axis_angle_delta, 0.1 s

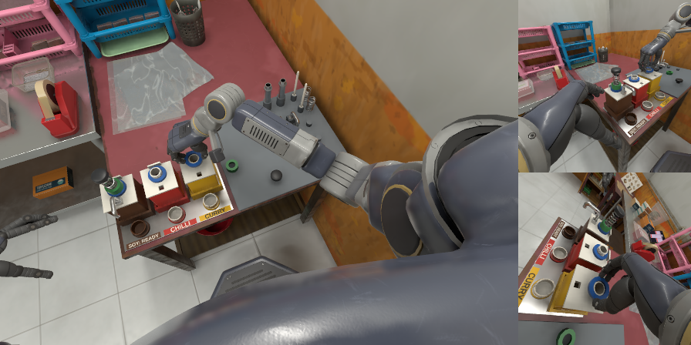R 480 28 152, 9 2 -100, 25 97 4, 41, tips 14 11 124, 24 68 126, 7 68 125, -10 41 59, -21 40 54. L 349 374 192, 4 -61 -79, -92 28 -26, 96, tips 15 12 123, 21 -106 124, 4 -106 125, -13 -107 122, -28 -104 102. Base. Head -22 64. Camera 90 -21 763, 41 -16 -90, -37 -93 0

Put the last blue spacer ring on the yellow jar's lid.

right position: 0.1 0.0 -0.9; rotation: -0.01 1.00 0.00 5.5; gripper: 2.6; thumb: 0.1 0.9 -0.1; index: -0.1 -0.4 -0.1; middle: 0.0 -0.3 -0.1; ring: 0.0 0.0 0.0; little: 0.1 0.0 0.1
left position: 0.0 0.0 0.0
base: 0.0 0.0 0.0
